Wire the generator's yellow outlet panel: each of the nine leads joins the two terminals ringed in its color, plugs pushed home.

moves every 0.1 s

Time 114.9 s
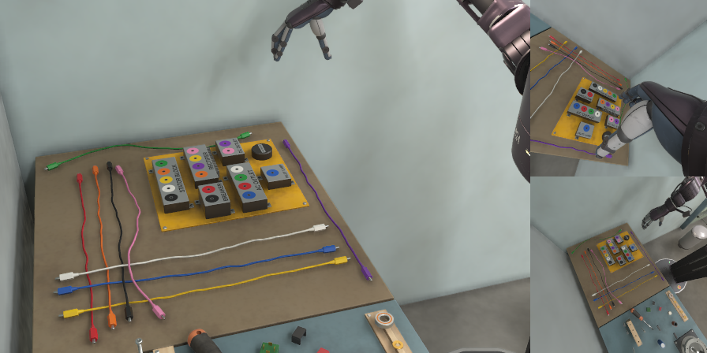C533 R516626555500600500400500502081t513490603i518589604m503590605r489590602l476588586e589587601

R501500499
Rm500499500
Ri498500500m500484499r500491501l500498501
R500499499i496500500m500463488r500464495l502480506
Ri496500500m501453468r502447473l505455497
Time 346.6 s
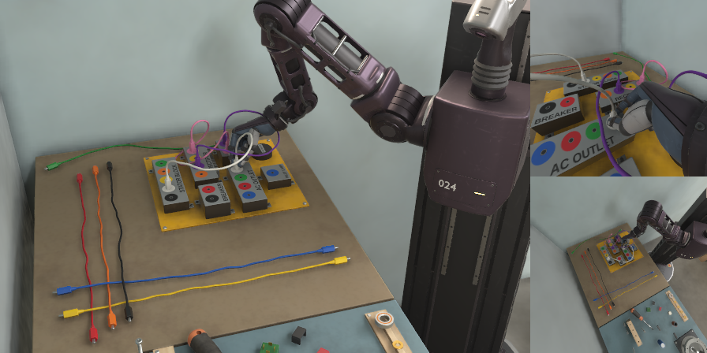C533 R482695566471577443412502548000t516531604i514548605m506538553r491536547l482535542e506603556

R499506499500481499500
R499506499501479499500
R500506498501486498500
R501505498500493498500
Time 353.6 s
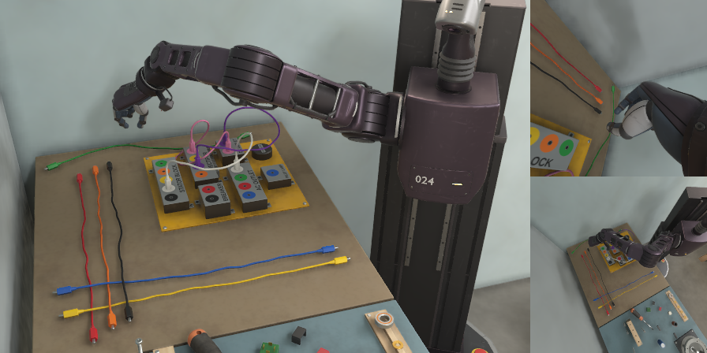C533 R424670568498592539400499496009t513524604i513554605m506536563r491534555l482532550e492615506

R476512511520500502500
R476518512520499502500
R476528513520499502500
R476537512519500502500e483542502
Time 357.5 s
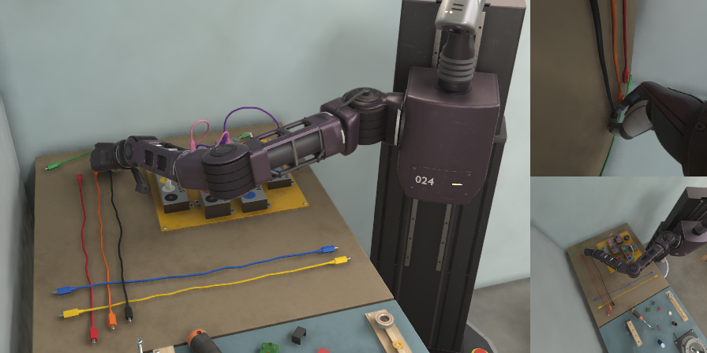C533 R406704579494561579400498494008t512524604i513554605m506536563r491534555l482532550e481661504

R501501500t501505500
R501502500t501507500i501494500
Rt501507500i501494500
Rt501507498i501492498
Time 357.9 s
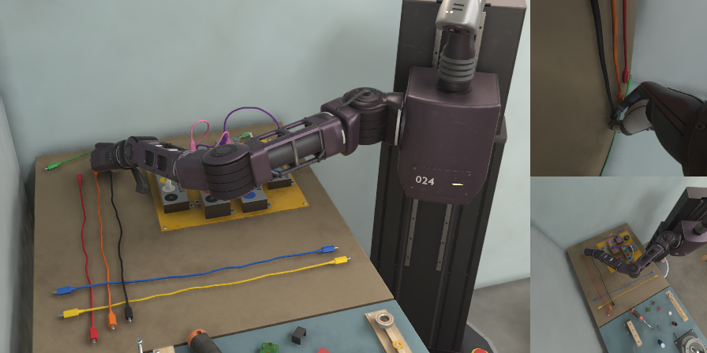C533 R406704579494561579400497494003t511528606i513551607m506536563r491534555l482532550e481661504

Rt503517493i503482492m500500498r500500498l500501498
Rt505527487i506472485m500500497l501500498
Rt504528486i506470483r500500498l501500498
Ri506470484m500500497r500500498l501501498
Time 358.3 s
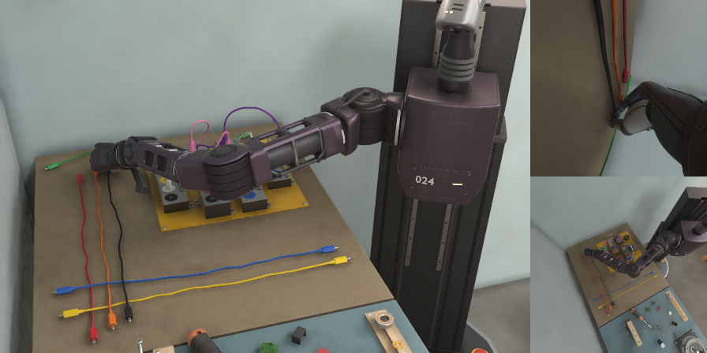C533 R406704579493561579400497494000t512531604i513550606m506536560r491534553l482533548e481661504

Rm500500497r500500498l501500498
Rr500500498l500500498
Rm500500497r500500498l500500498
hold
Rm500500497r500500498l500501498
R501501500t504525488i506471485r500501498
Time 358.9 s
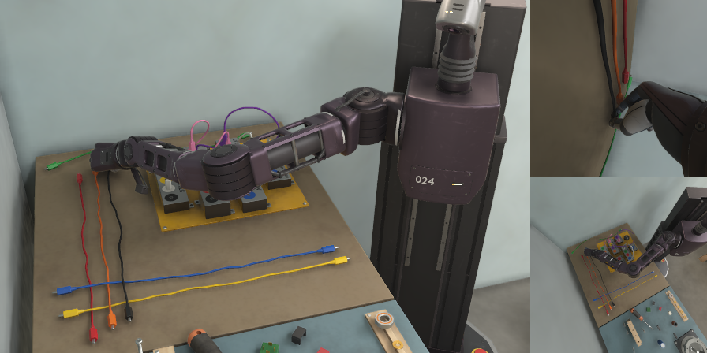C533 R406704579493561579400497494000t512532604i513550606m506537556r492534550l482533545e481661504

R501499500t503524489i505472486m500500498r500501498
R502495500
R502490501t503523489i505473486m500501499r500501498l500501499
R502488500t502520491i504476488
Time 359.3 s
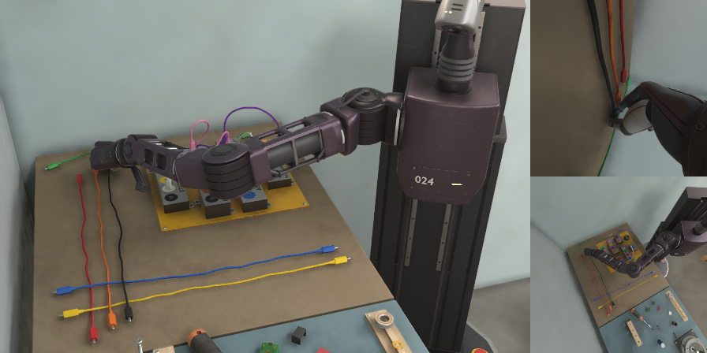C533 R406703579494562579400497494000t512531604i514550606m506537553r492535548l482534543e481660504

R501490500t501513495i502483493m500501499
R501493500t501510497i502487495r500501499
hold
Rt501512496
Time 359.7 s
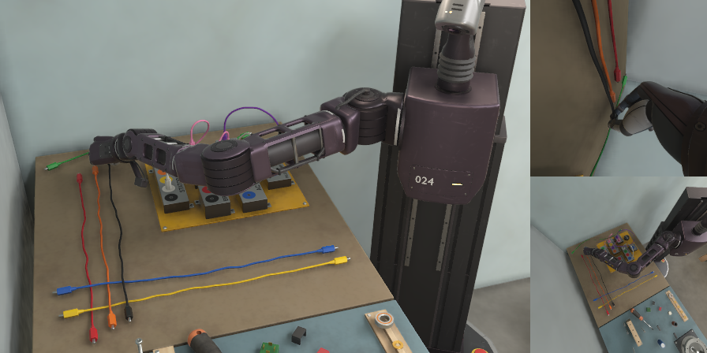C533 R406700579494562579400497494002t512529605i514549605m506538552r492536547l482535543e481658504

hold
hold
R502496499499500500500
R504491498497500500500
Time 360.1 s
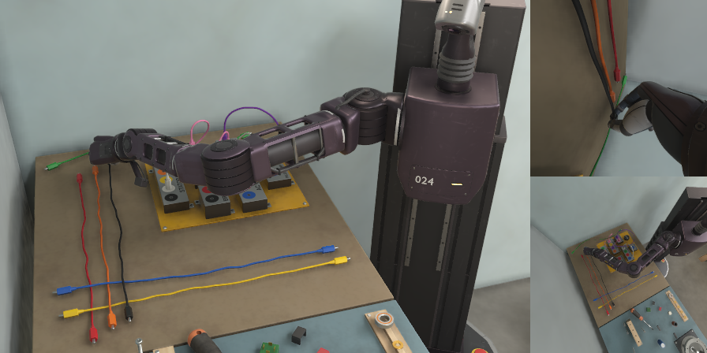C533 R406700579494562578400498494002t512529605i514549605m506538552r492536546l482535543e481658504

R508481496493499500500e501482496
R512472494489498500500e503471496
R517464491485498499500
R520460489482497498500t501514495i501487495
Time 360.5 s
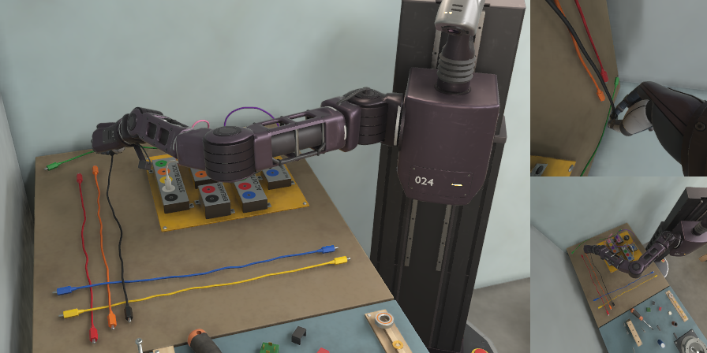C533 R410691576493572569400497492002t512529605i514549605m506538552r492536546l482535543e482648502

R521458488481497497500t502517494i502485494
R522459489480497497500t502519493i503482493
R527464491479497497500t502521491i503480491
R531470493479497497500t502523490i502477489
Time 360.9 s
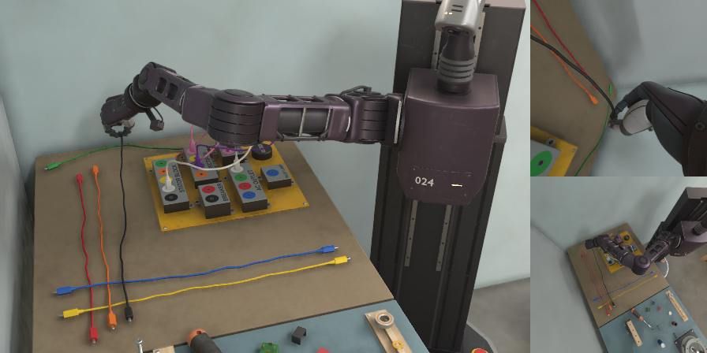C533 R418676571493588548401498489001t513530604i516549606m506538552r492536546l482535543e485630503

R538478495480497497500t503525489i503475488
R542485497480497497500i503475487
R546490498480497496500e511465515
R547492498480498496500i505476488e511464520
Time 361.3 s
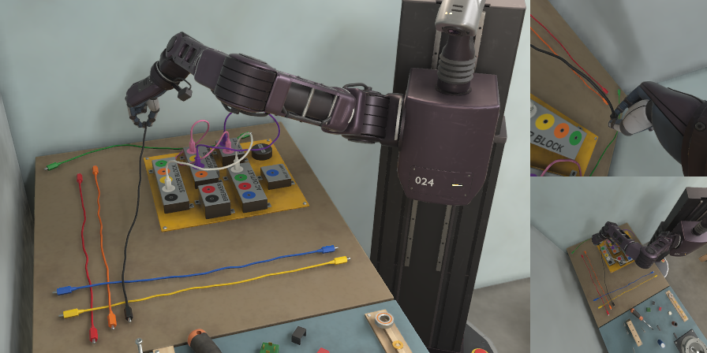C533 R433670569495597522401498485001t512530605i514548605m506538552r492536546l482535543e490616508

R549492498480498496500e518455527
R551493498480497496500e525450535
R554492498481497495500e531450540
R557492498481497495500e532457539
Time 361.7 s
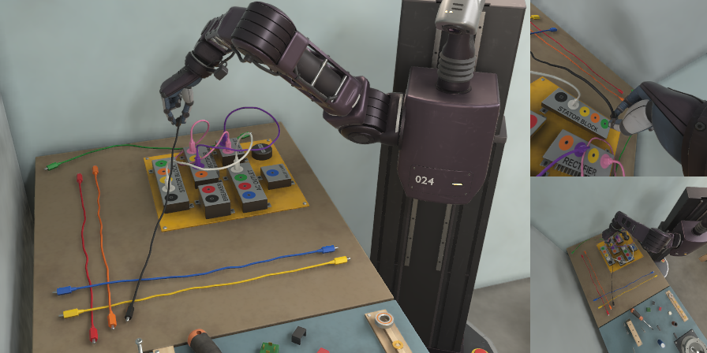C533 R450667567498600499402498482001t512530605i513548605m506538552r492536546l482535543e499598520

R558492497482497495500e530467534
R557492495482497495500e534470535
R548493488484497495500e531477526
R535494480485497495500
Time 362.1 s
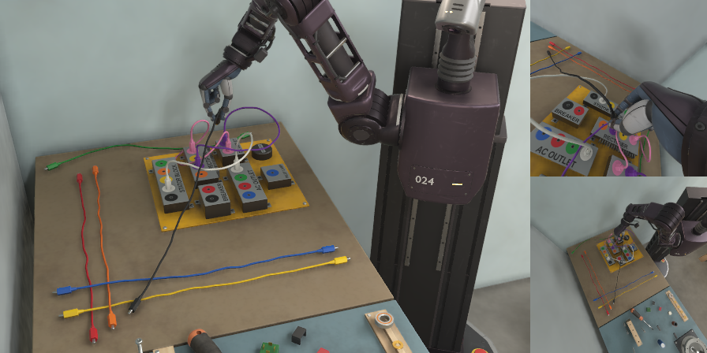C533 R474664564505596472402499479001t512530605i513548605m506538552r492536546l482535543e512586532

R514497467487498495500
R496501457488498496500e507498490
R485506454489498497500t503522491i504479490e501501490
R483513457489498497500t503524490i505477489e492504496
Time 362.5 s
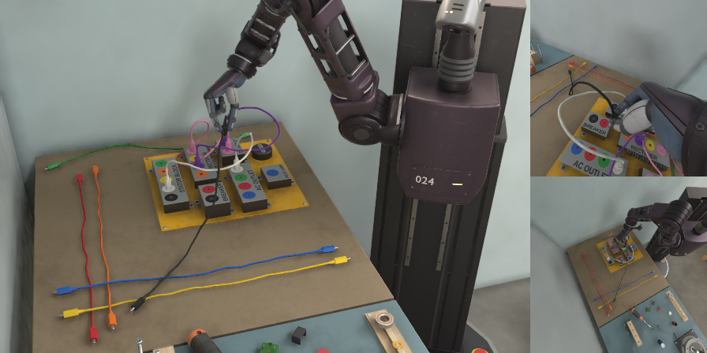C533 R476663551510590458403500476001t512530605i513548605m506538552r492536546l482535543e516585530

R485523466489499497500t503525489i505476488
R488532474488499497500
R492536482489499497500
R494534486490499498500
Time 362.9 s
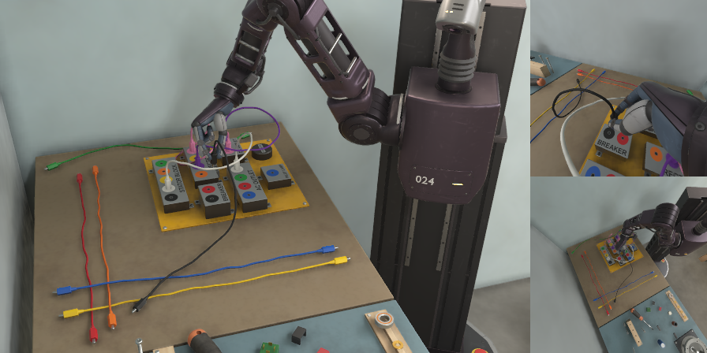C533 R471672539515582445403500474001t512530605i513548605m506538552r492536546l482535543e506589535

R496524491493499499500
R498515494495499499500
Rt502518493i503483493
R501502498t501512496i502489496
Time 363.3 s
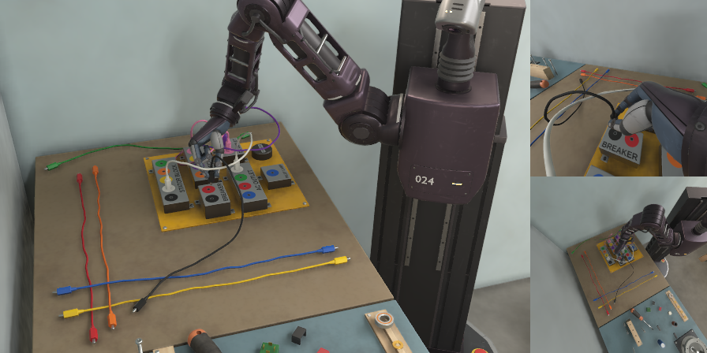C533 R469681535518577438404500473001t512530605i513548605m506538552r492536546l482535543e499593540

hold
hold
hold
hold
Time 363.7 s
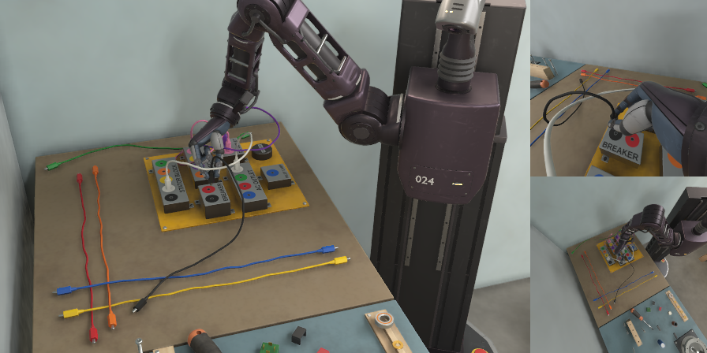C533 R469681535517576438404500473002t512529605i513549606m506538552r492536546l482535543e499593540

hold
R500500500
hold
hold
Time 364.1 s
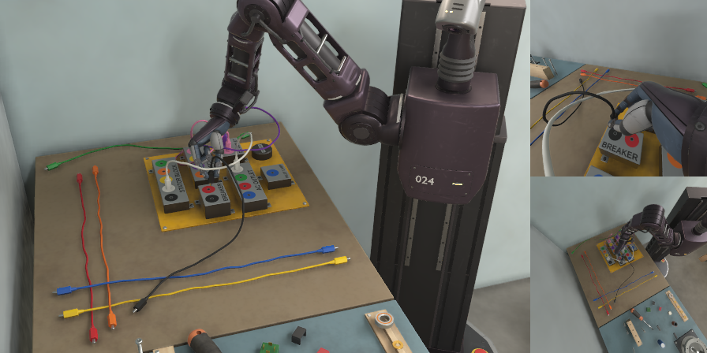C533 R469681535517577438404500473002t512529605i513549606m506538552r492536546l482535543e499593540

hold
hold
hold
hold
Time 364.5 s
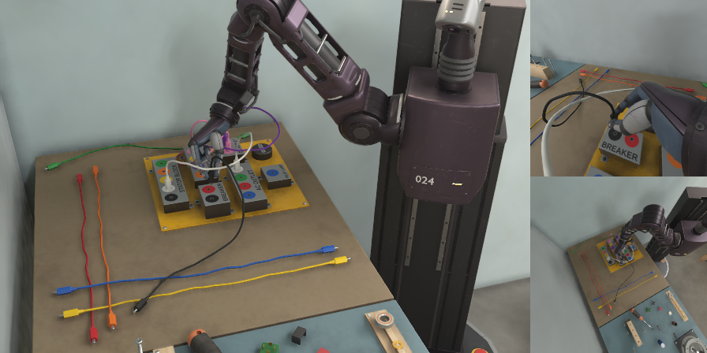C533 R469681535517577438404500473002t512529605i513549606m506538552r492536546l482535543e499594540

hold
hold
hold
hold
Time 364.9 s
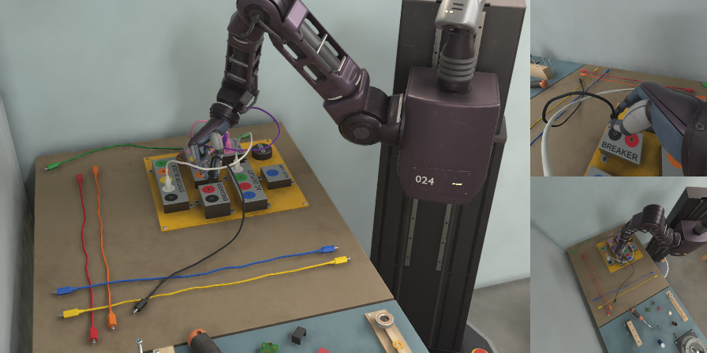C533 R469681535517577438404500473002t512529605i513549606m506538552r492536546l482535543e499594540

hold
hold
hold
hold
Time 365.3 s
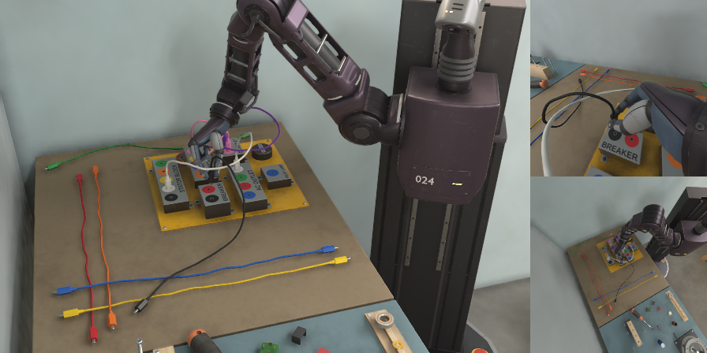C533 R469681535517577438404500473002t512529605i513549606m506538552r492536546l482535543e499594540

hold
hold
hold
R500504499501500499500
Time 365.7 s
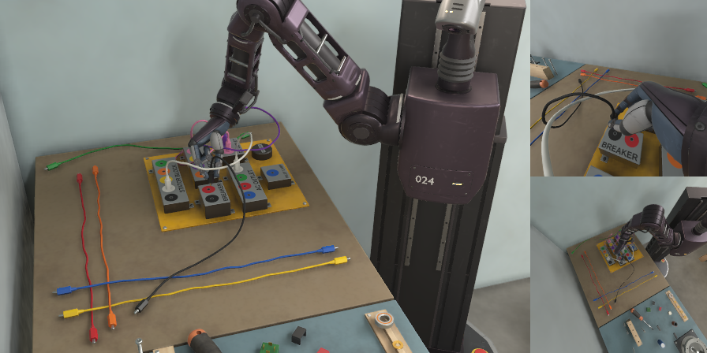C533 R469681535517577438404500473002t512529605i513549606m506538552r492536546l482535543e499594540

R500509499502500497500
R500515499502500495500
R500518499502500495500
R500516499501501496500
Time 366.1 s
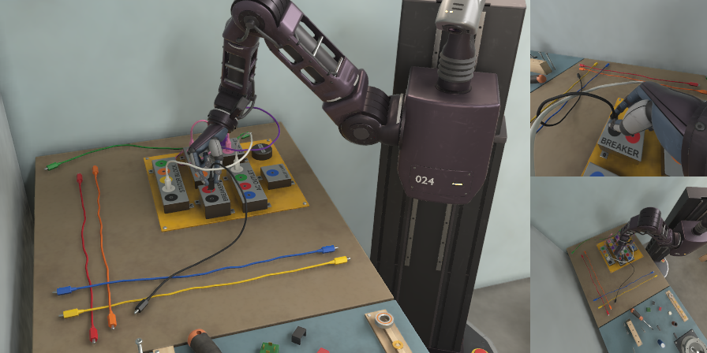C533 R469686535522577440404506473002t512529605i513549606m506538552r492536546l482535543e496596540

R501511500
R501507500
R501506499
R500505499
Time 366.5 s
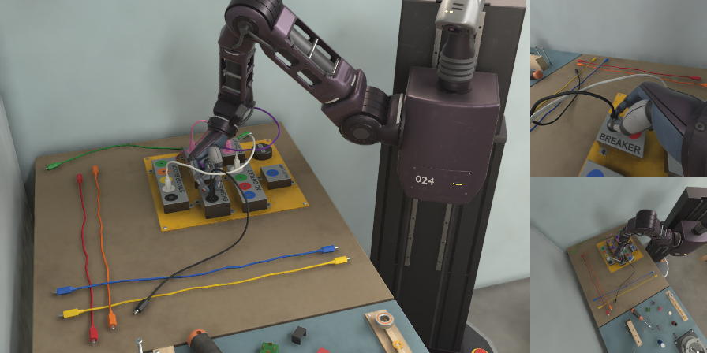C533 R469690535522577440404507474002t513529605i513549606m506538552r492536546l482535543e493599541

R501504499501500500500t500513496i502486495
R501503500t499516494i502484493
Rt499518493i503482492
Rt500521491i504480491
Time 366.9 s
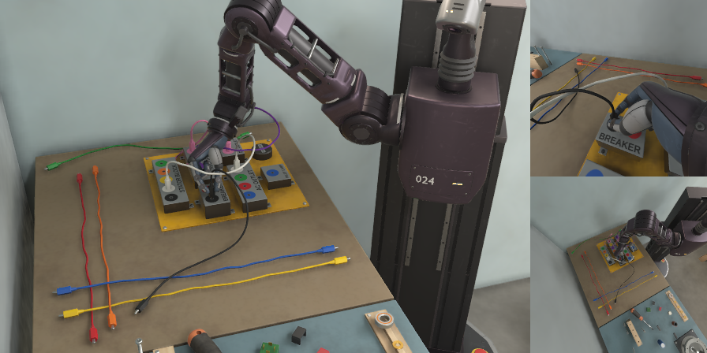C533 R469691535522577440404507474001t513529605i514548605m506538552r492536546l482535543e493599541

R501502499t500524490i504479490
Rt500526488i502477488
hold
hold
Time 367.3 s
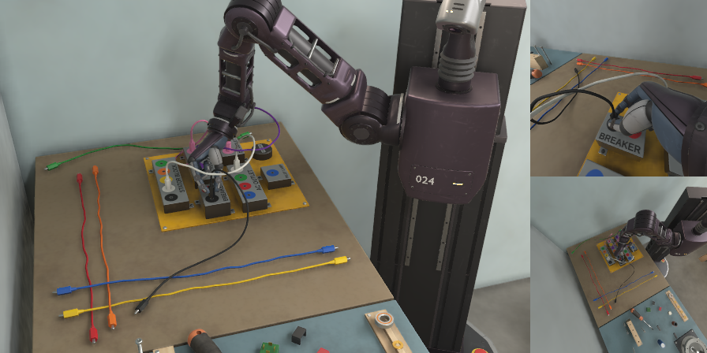C533 R469691535522577440404507474001t513530604i514548605m506538552r492536546l482535543e493599541

Rt501525489i504476488
R501503499
R502502500
R503500500
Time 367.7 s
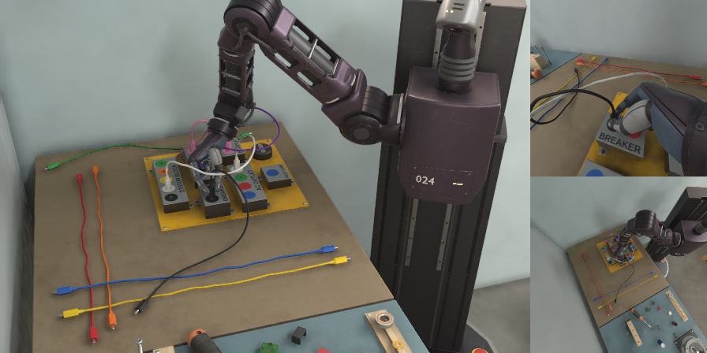C533 R469691535522577440404507474001t513530604i514548605m506538552r492536546l482535543e493599541

R504499500
R504498499
hold
hold
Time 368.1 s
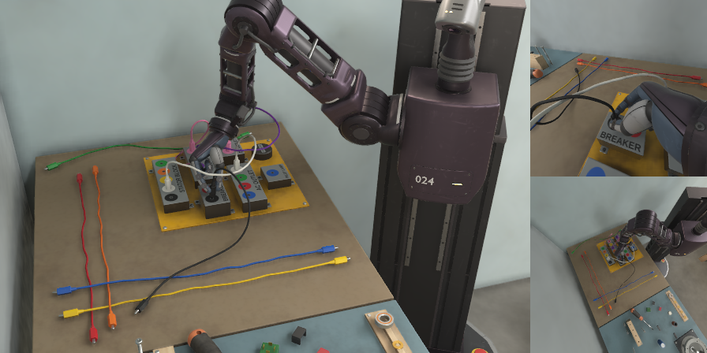C533 R469690535522577440404508474001t510530604i513548605m506538552r492536546l482535543e493599540

Rt504521492i504480491
R501500500t503513495i502487495
Rt503513496i502488496
R500500500t503512496i502489496
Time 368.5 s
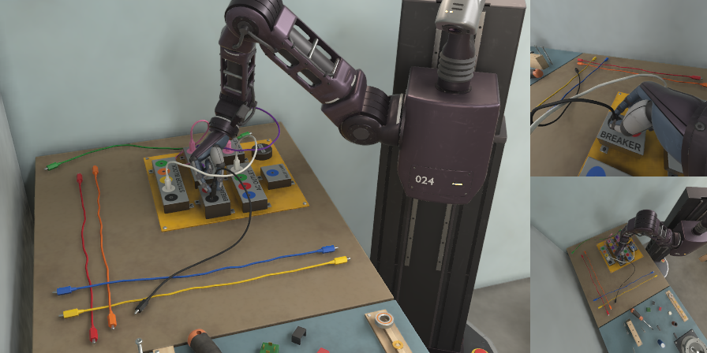C533 R469690535522577440404508474001t510529604i513548605m506538552r492536546l482535543e493599540

R499500499t503513496i502488496
R498501498
R498503498
R499504499t502515495i502487495
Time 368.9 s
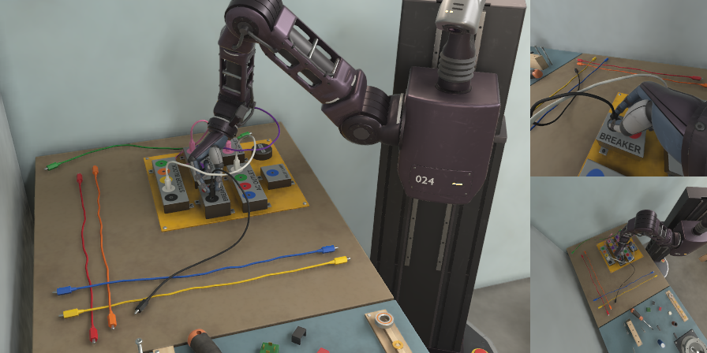C533 R469690535522577440404508474002t512529605i513548605m506538552r492536546l482535543e493599540

R500505500t502517494i503485494
Rt501520492i503482492
R500501499t500522491i503480491
R498499498t500524490i501478489
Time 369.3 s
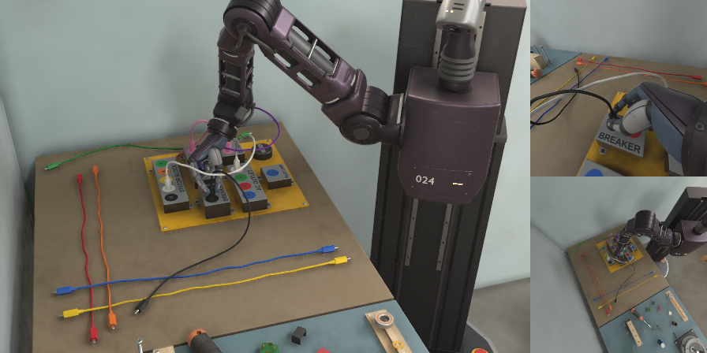C533 R469691535522577440404508474001t514529604i518548606m506538552r492536546l482535543e492599541

R497497498t501526489i500477488
hold
hold
R500499499t502525489
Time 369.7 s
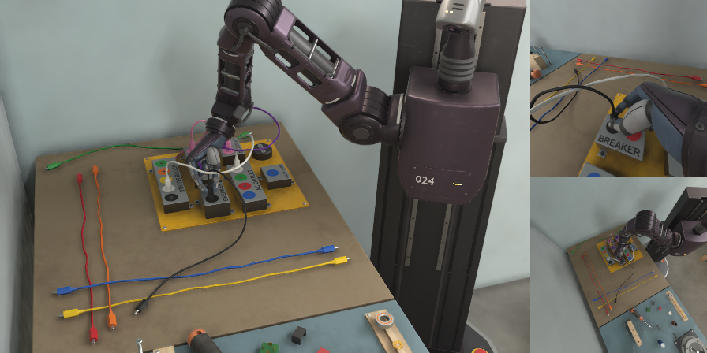C533 R468690535523577440404508474001t513530605i514548605m506538552r492536546l482535543e493599540

hold
Rt502524489
Rt501517494i502485494
R501499500t501510497i501491497
